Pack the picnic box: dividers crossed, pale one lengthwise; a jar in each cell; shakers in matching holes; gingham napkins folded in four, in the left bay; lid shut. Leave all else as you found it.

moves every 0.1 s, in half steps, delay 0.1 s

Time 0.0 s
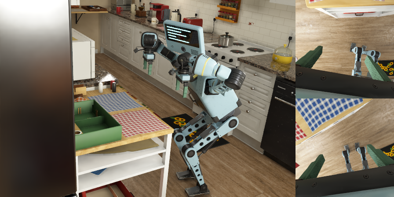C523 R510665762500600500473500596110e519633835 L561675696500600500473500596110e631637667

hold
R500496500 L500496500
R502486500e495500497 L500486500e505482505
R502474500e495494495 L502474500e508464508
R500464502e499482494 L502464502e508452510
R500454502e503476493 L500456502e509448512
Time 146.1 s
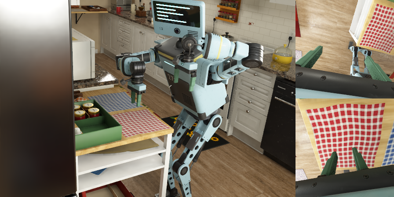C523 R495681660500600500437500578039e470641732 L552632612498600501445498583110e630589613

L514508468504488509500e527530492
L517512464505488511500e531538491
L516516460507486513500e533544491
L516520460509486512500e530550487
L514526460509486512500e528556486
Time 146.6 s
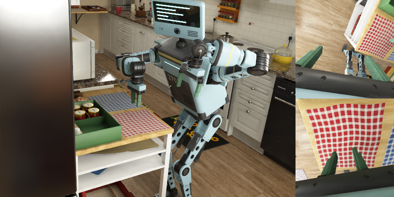C523 R495681660500600500437500578039e470641732 L556636602486599506436487576110e637598611

L510532461511486514500e523562485
L504540462511488514500e518570482
L497546466511490514500
L487550470513492513500e502572479
L478554476515494511500e491574477
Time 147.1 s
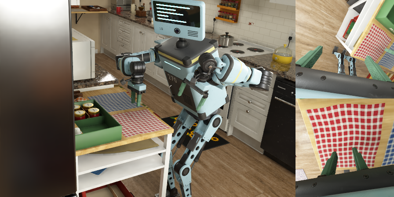C523 R495681660500600500437500578039e470641732 L558646592472595514431470565110e643616606

L466556485512498510500e478576474
L455556491512500508500e465574473
L442554498510504508500e455568473
L432552507510506506500e445562473
L424548517507510505500e435550475
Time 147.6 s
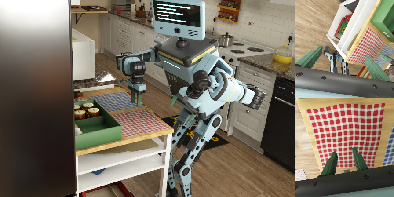C523 R495681660500600500437500578039e470641732 L546662589465590526434456561110e635636600

L417544524504512501500e425544475
L417536531502512498500e420530479
L420536536501512494500e420522483
L425530539498514492500e415510486
L431524540495514489500e416500490
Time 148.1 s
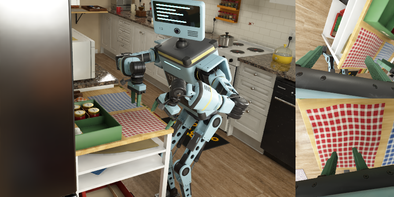C523 R495681660500600500437500578039e470641732 L524673597470590533440456567110e614647594

L435520539493512487500e417492494
L441516538489512488500e420482497
L446512534487512488500e429480501
L451506529485510489500e427474504
L457504526483508487500e434470506
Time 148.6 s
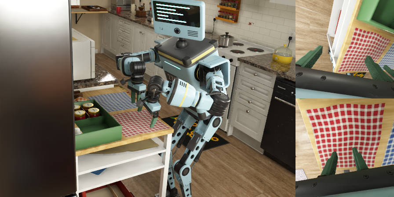C523 R495681660500600500437500578039e470641732 L509678606484594528444467576110e592644593

L462500521481508490500e441466509
L467496516482508492500e449466511
L472498512482506492500e454468512
L477496509484504491500e459470511
L480494504484504493500e468472511
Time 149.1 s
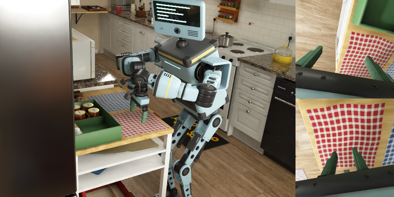C523 R495681660500600500437500578039e470641732 L498678612496599511447488584110e576635596

L484494501487502495500e474478510
L488492503489502496500e479480509
L492498502491502498500e485484507
L492494500494500499500
L498500500
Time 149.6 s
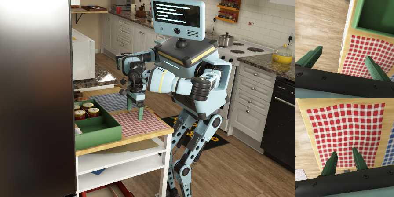C523 R495681660500600500437500578039e470641732 L494676613500600500449499586110e569629598

hold
hold
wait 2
R504502501 L497502505
R510506506e496492501 L492506510500500500491
R517510511500502500500e495498505 L486512521
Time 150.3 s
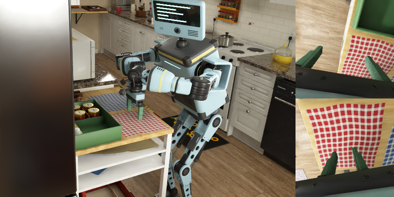C523 R495681660500600500437500578039e470641732 L494676613500600500449500586110e569629599

R524514517500504500500 L480518531500500500480
R535520521500506500500 L472524541
R542526526500506500500 L468532550500500500489
R545526529500506500500 L467532554
R545526529500508500500 L465532555500500502488
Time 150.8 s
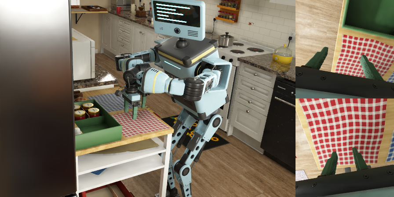C523 R503686665500600500440500580039e469643733 L488682623500600500449500586078e561631602

R543526527500508500500 L465532555e460508523
R543528527502506500500 L465532555500502500486
R543530527502506500500 L464532551
R543532527500508500500 L466538550500500502493
R540536524 L467544544
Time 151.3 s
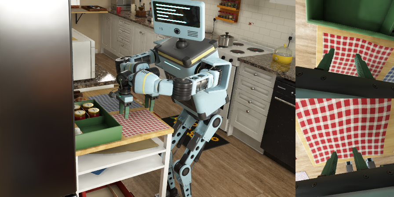C523 R515694672499600500446500584039e470649734 L478691637500600500449500586052e549635609

R533536519500502498500 L467548538500500500494
R526536515500502498500 L472544531
R517530511500502500500 L480538521
R512520508 L488524513
R507510503 L493516508
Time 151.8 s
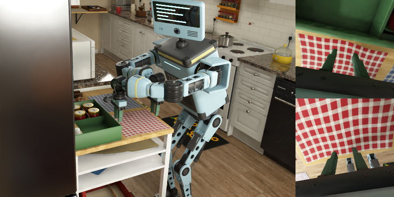C523 R524703677500600500449500586039e471655734 L470703647500600500449500586040e541642617

R502504502
R500502500 L498502500500500500497
L500500500500500500497
hold
hold
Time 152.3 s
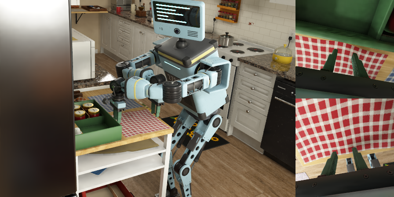C523 R524705678500600500449500586039e471656734 L469705648500600500449500586037e540643618

hold
R500512502 L501512496
R502524502 L503524493502500500500e503506497
R502528500 L502530491
R500524500 L500526492
R500514502 L501518496
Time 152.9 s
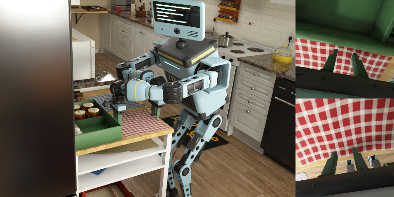C523 R525709678500600500448500586039e472658734 L470709647500600500449500586037e540644618

hold
R500500500
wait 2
R500502500 L500502500
R500504500 L500506500
R500506500500502500497 L500508500
R500508500 L500508500
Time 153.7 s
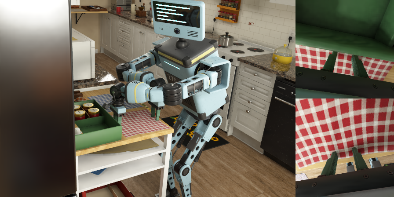C523 R525711678500600500448500586039e472659734 L470711646500600500449500586037e540645618

hold
R500506500500500500496 L500508500502500500500
R500506500500500500509
R500504500
hold
R500506500500500500495 L500508500502500500496
L500506500
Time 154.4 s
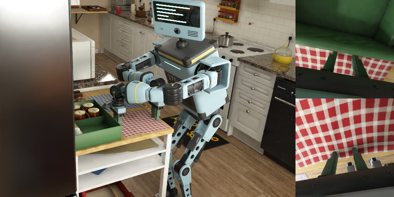C523 R525711678500600500449500586038e472659734 L470711646500600500449500586037e540646618

R500504500
hold
R500506500500498500495 L500508502500500500495
hold
L500506502502500500497
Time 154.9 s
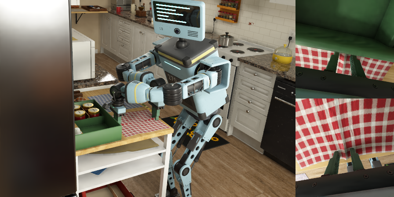C523 R525711678500600500449500586028e472659734 L470711646500600500449500586028e540646618

hold
R500504500502500500495 L500508500502500500497
hold
R498504500500500500497
R498506500500500500490
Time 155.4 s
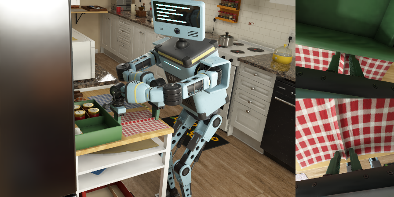C523 R525711678500600500449500586023e472659734 L470711646500600501449500586023e540646618

R498506500500500500497 L500506500500500500495
hold
L500508500
hold
R500506500500500500496 L500508500502500500495
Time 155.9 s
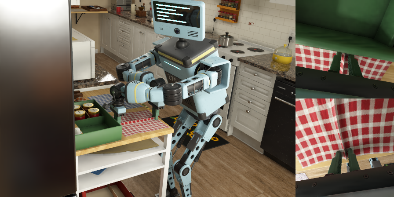C523 R525711678500600500448500586017e472659734 L470711646500600500449500586018e540646618

hold
R500504500500500500497 L500508500500500500497
hold
R498506500500500500497 L500508502502500500497
hold
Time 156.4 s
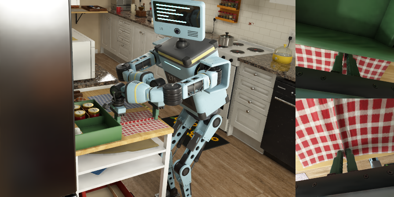C523 R525711678500600500449500586011e472659734 L470711646500600500449500586011e540646618

R500506500500500500495 L500508500500500500495
hold
hold
hold
L500506500
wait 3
R500500500 L502504500
R500496500 L502498500
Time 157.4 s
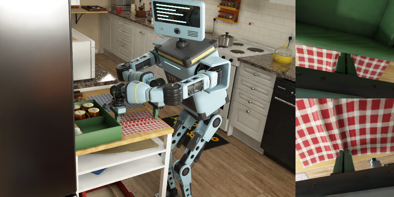C523 R525711678500600500448500586002e472659735 L470711646499600500449499586002e540646618

R500486500 L500488500
R500474500 L500474500
R500462500 L500462500
R500456500 L502456500
R500454500 L502456500
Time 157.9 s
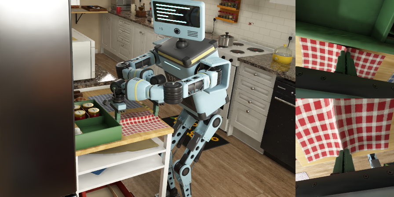C523 R525704678500600499449501586002e471656734 L470705646500600501449499586002e541643617

R500454500 L500454498
R500454500 L500454500
R500452500e499458494 L500454500e500470500
R500452502e497444495 L500454500
R499454504e496452499 L499456504
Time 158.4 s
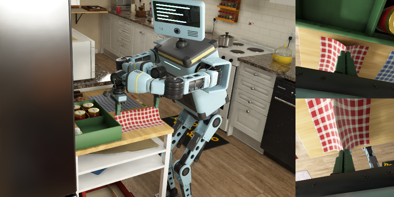C523 R525691678500600499449500586002e470648733 L470692646499600501449499586002e541637617

R494458511e490468508 L494460511
R488460519e487462515 L489460517
R481470527e481458525 L485468526
R479478533e478468531 L480476531
R478486538502502500500 L479486535
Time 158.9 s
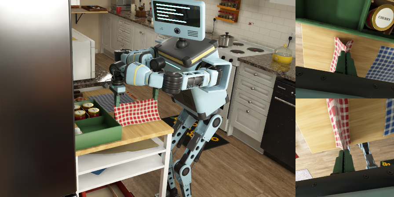C523 R522681683500600499448500586002e467636736 L467682651500600501449499586002e539631620

R476488540 L477488536
R476490540 L477492536
R476490540 L478492538
R476492540 L479492537
R478492538 L479490535
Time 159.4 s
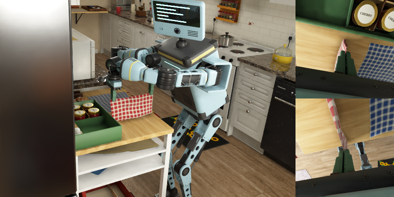C523 R515677694500600500449500586002e461634746 L461679661500600501449499586002e532629628

R481492533 L482492529
R485494526 L485494524
R489496517 L491496516
R494498510 L496498509
hold
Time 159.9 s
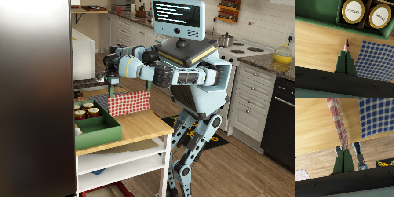C523 R511676701500600500449500586002e457633755 L458677668500600501449499586002e527629636

L498500500
R500500500
hold
hold
hold
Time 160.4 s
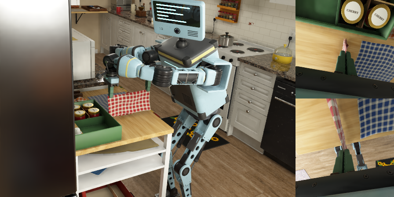C523 R511676702500600500449500586002e457633755 L457677668500600501449499586002e527629636

hold
hold
hold
hold
hold
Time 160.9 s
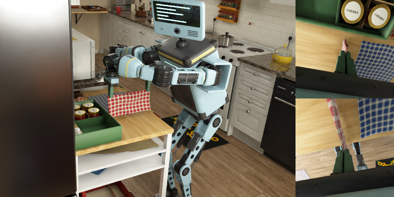C523 R511676702500600500449500586002e457633755 L457677668500600501449499586002e527629636

R502502498 L502502498
R502506498 L501506496
R505514495 L505512493500500498500
R506520490500498500500 L506516490
R509524486 L509522486
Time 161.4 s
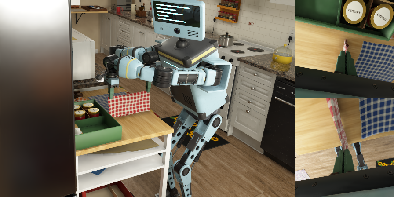C523 R512678701500600500449500586002e457634755 L458678667500600501449500586002e527629635

R512528481 L513526483e512506479
R514528481502500502500 L512528481501500504500
R512528481505500503500 L512528481503500505500
R514528479505500505500 L514528481505502505500
R514528479505500505500 L514526479505502505500
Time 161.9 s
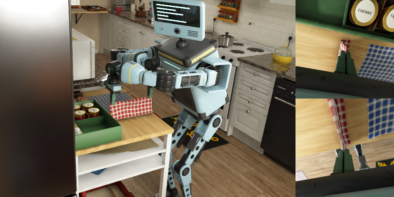C523 R515685696498600503448497586002e460638748 L461686662498600502449497586002e531632629

R514526481505500503500 L514526479505500505500
R514526481505500503500 L514526479505500505500
R514526479505500503500 L512528479505500505500
R514526479505500503500 L512526479505500505500
R516526478505500503500 L516526478505500505500
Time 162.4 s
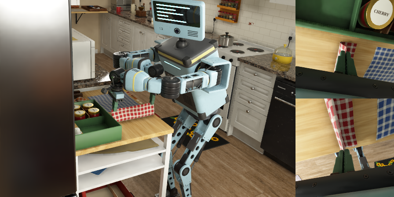C523 R519693690495600508449491585002e465641739 L465693656493600507450491586002e537638621

R515524476505500503500 L515524476505500505500
R515522476507500503500 L515522476505500505500
R515524476507500505500 L513522477506500507500
R515524476505500505500 L513524477506500507500
R515522476505500503500 L515524476505500505500e530510477
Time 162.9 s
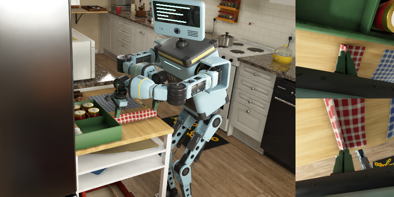C523 R523699683492599514449484585002e471643731 L469700649488599512450484585002e545643613

R515522476507500505500 L515522474506500507500
R515522476507500505500 L513520475506502507500
R515522474505500503500 L515522474505500505500
R515520474505500503500 L515520474505500503500
R514516479 L512516479505500503500
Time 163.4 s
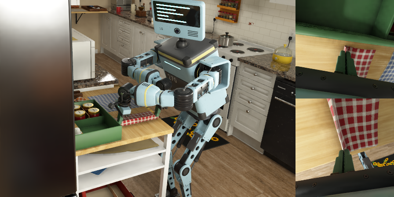C523 R527706676488597520450477583002e480646722 L473706642483597516452477584002e553647607

R511512483502500502500 L511512483
R508508488502500502500 L506508489502500502500
R505504493 L503504493
L502502498
hold
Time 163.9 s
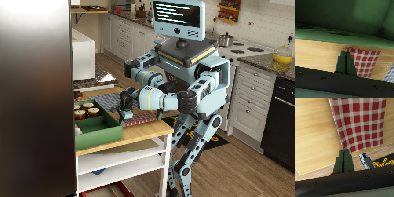C523 R529708673487597522450474583002e485647718 L475708639481596519452474584002e558649605

hold
R500500500500500500524 L500500500500500500524
hold
hold
hold
hold
